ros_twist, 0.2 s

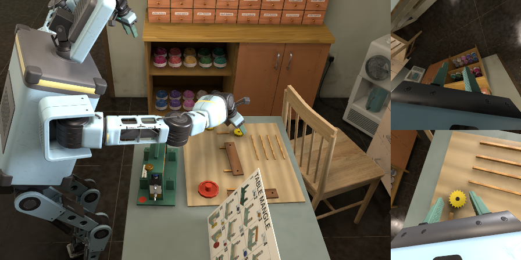R 751 -138 49, 50 6 -87, 13 -99 0, 62. L 442 384 313, 31 15 -94, -43 90 0, 37. Base. Camera 5 -1207 1128, 34 68 -65, 91 -42 4

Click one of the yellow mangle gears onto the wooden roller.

right_twist: {linear: {x: 0.000, y: -0.009, z: -0.059}, angular: {x: 0.00, y: 0.00, z: -0.02}}
right_gripper: {position: 0.062}
left_twist: {linear: {x: 0.000, y: 0.000, z: 0.000}, angular: {x: 0.00, y: 0.00, z: 0.00}}
left_gripper: {position: 0.037}
cmd_vel: {linear: {x: 0.000, y: 0.000}, angular: {z: 0.00}}
